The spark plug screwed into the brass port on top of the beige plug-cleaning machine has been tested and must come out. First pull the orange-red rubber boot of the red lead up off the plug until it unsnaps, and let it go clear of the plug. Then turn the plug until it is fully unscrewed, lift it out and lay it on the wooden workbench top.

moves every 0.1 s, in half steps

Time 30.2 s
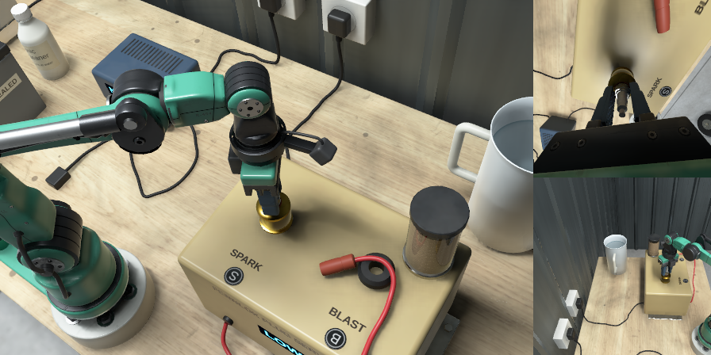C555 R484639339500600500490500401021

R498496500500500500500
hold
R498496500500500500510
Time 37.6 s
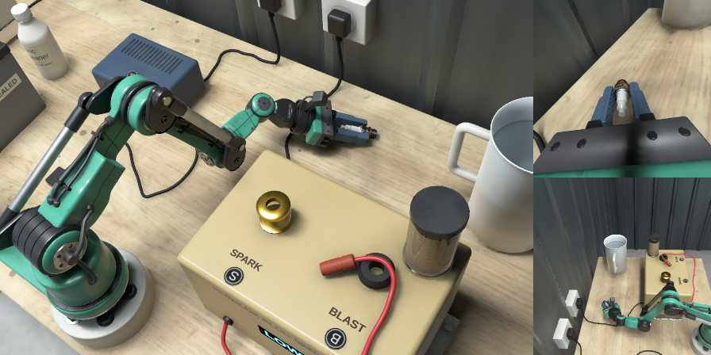C555 R520689402590543499498501400021

hold
hold
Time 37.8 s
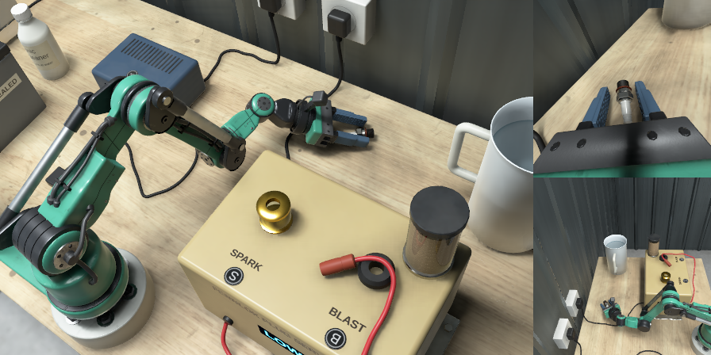C555 R520689402590543499498501400038

hold
hold
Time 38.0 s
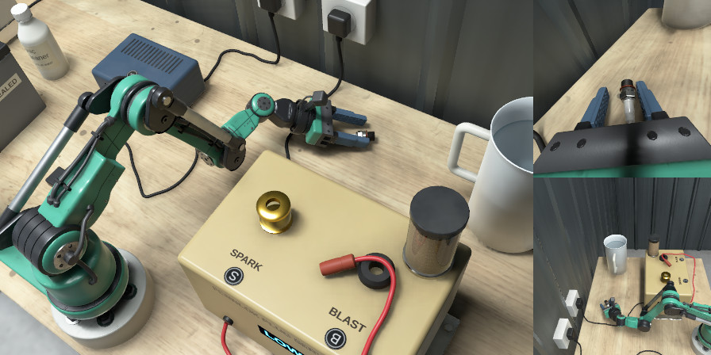C555 R520689402590543499498501400038

hold
R498496500
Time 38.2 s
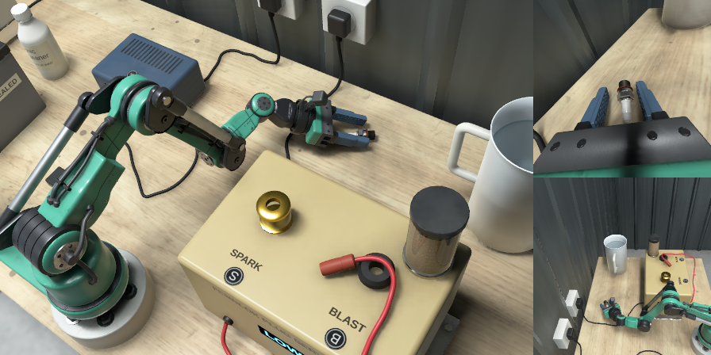C555 R520689402590543499498501400038

R496476501
R490450500500500502538
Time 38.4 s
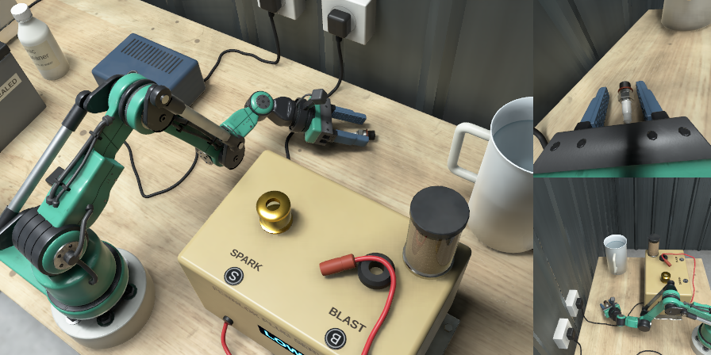C555 R519687402590543499498501400038

R480428501500500506500
R467414502499500513500
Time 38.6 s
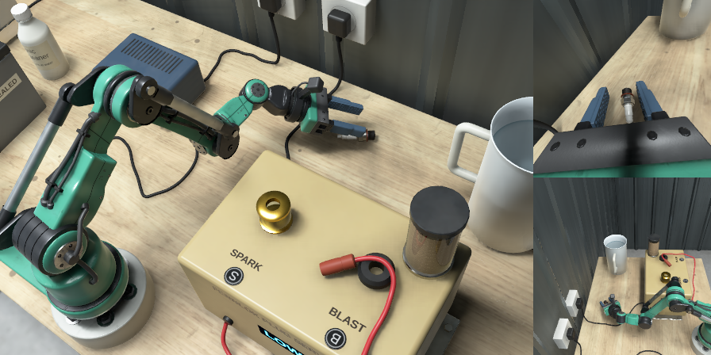C555 R517680402589545499498501400038

R461406499500500516500
R461408499500500516500
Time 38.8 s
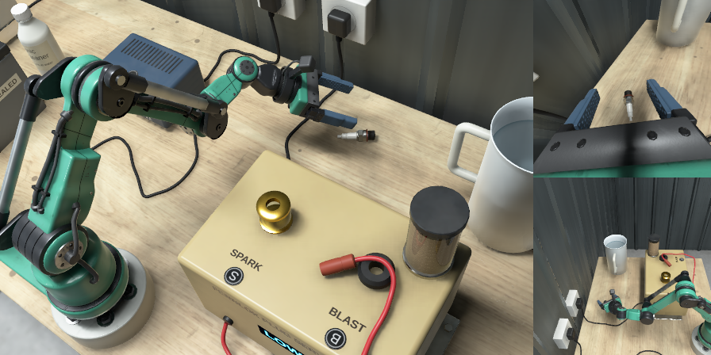C555 R513670402586551499498500400075

R467426500501500512500
R477450499500500508500
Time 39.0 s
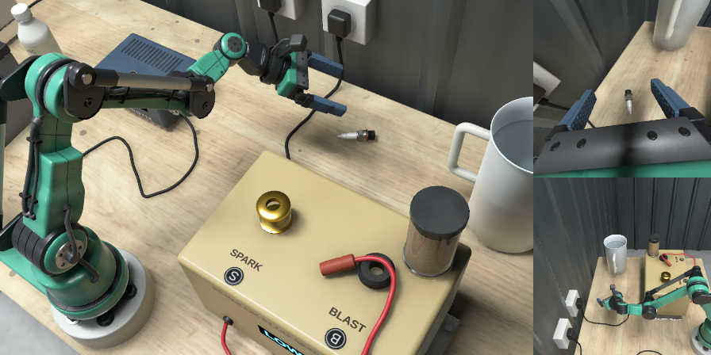C555 R509661402583555499498500400076

R490474500
hold
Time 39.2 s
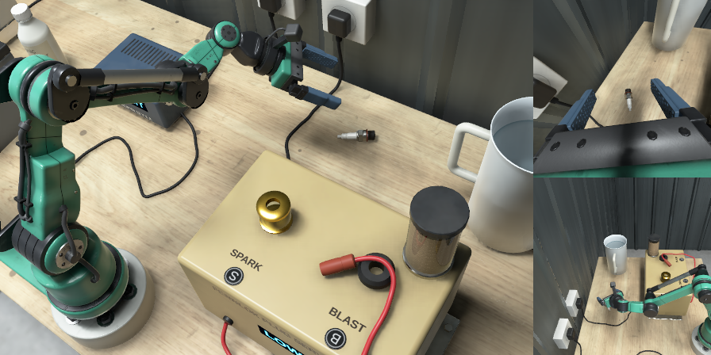C555 R508658402582557499498500400076

R500500500
hold
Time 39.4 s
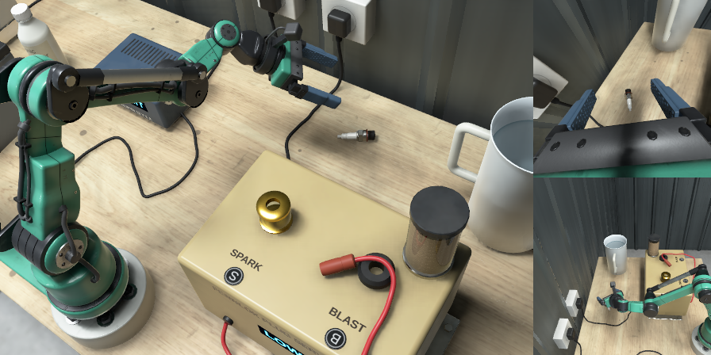C555 R508658402582557499498500400076

hold
hold
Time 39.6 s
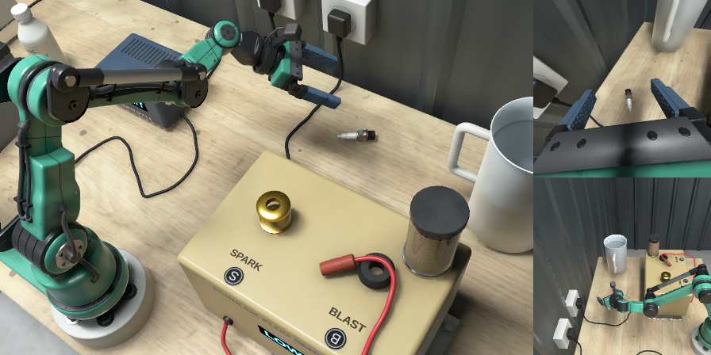C555 R508658402582557499498500400076

hold
hold
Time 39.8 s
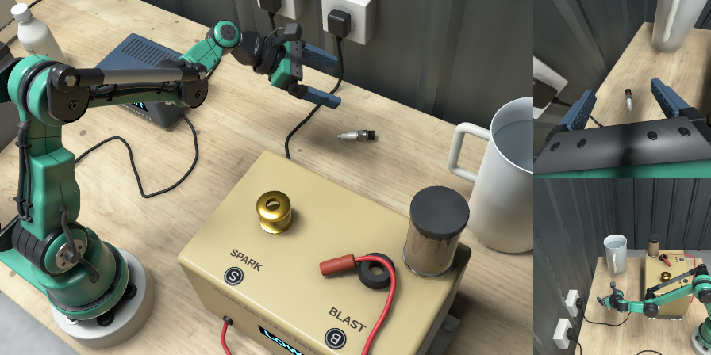C555 R508658402582557499498500400076

hold
hold
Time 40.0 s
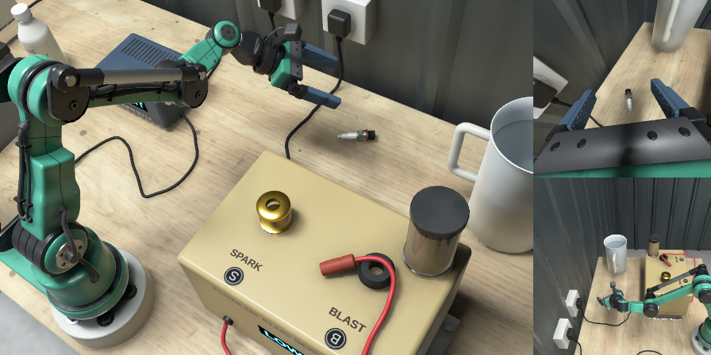C555 R508658402582557499498500400076

done
